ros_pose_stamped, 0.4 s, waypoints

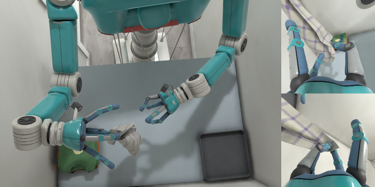R 501 -173 1328, 19 97 -14, 25 9 96, 0, tips 0 4 121, 75 0 122, 0 9 127, -84 0 118. L 453 -75 1101, 33 -93 -16, -90 -36 23, 34, tips 0 24 123, 90 0 114, 0 -24 123, -96 0 108. Base. Camera 482 -100 1932, -13 2 -99, 16 99 0
right_pose: {position: {x: 0.5007, y: -0.1726, z: 1.3278}, orientation: {x: -0.157, y: -0.737, z: -0.657, w: 0.013}}
right_gripper: {position: 0.0000}
right_thumb: {thumb_x: 0.0000, thumb_y: 0.0039, thumb_z: 0.1208}
right_index: {index_x: 0.0751, index_y: 0.0000, index_z: 0.1220}
right_middle: {middle_x: 0.0000, middle_y: 0.0092, middle_z: 0.1266}
right_ring: {ring_x: -0.0839, ring_y: 0.0000, ring_z: 0.1182}
left_pose: {position: {x: 0.4534, y: -0.0754, z: 1.1009}, orientation: {x: 0.668, y: -0.364, z: 0.483, w: 0.433}}
left_gripper: {position: 0.0339}
left_thumb: {thumb_x: 0.0000, thumb_y: 0.0235, thumb_z: 0.1230}
left_index: {index_x: 0.0900, index_y: 0.0000, index_z: 0.1138}
left_middle: {middle_x: 0.0000, middle_y: -0.0238, middle_z: 0.1234}
left_ring: {ring_x: -0.0959, ring_y: 0.0000, ring_z: 0.1085}
base: {forward: 0.0000, left: 0.0000, turn_left: 0.000}

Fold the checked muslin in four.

right_pose: {position: {x: 0.4967, y: -0.1765, z: 1.3259}, orientation: {x: -0.144, y: -0.740, z: -0.657, w: 0.025}}
right_thumb: {thumb_x: 0.0000, thumb_y: 0.0328, thumb_z: 0.0911}
right_index: {index_x: 0.0748, index_y: 0.0000, index_z: 0.1220}
right_middle: {middle_x: 0.0000, middle_y: -0.0387, middle_z: 0.0697}
right_ring: {ring_x: -0.0854, ring_y: 0.0000, ring_z: 0.1176}
left_pose: {position: {x: 0.4522, y: -0.0819, z: 1.0984}, orientation: {x: 0.657, y: -0.375, z: 0.474, w: 0.451}}
left_gripper: {position: 0.0337}
left_thumb: {thumb_x: 0.0000, thumb_y: 0.0233, thumb_z: 0.1238}
left_index: {index_x: 0.0943, index_y: 0.0000, index_z: 0.1101}
left_middle: {middle_x: 0.0000, middle_y: -0.0239, middle_z: 0.1234}
left_ring: {ring_x: -0.0958, ring_y: 0.0000, ring_z: 0.1085}
